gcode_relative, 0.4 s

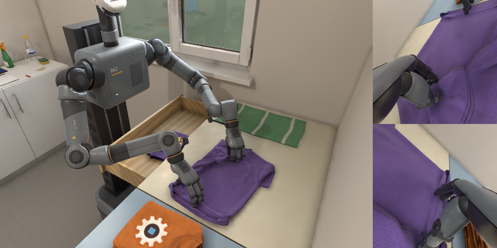R 572 -146 156, 0 -10 -100, 99 -16 2, 96, tips 16 -13 122, 29 106 123, 6 107 124, -18 107 121. L 608 127 155, -1 0 -100, -80 59 0, 15, tips 16 -33 124, 25 -62 126, 6 -67 126, -14 -68 124. Base. Camera 957 -645 911, -51 65 -57, 80 61 -2

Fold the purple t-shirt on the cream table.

T1 G91 G1 X-0.2 Y-0.8 Z-2.9
T2 G91 G1 X4.9 Y-3.4 Z-0.1 A0.0 B0.0 C0.0 S69.4
T2 M100 (thumb) 0.4 3.7 -1.6
T2 M100 (index) 0.3 -6.8 -1.6
T2 M100 (middle) 0.0 -6.4 -2.2
T2 M100 (ring) 0.1 -1.1 -1.4
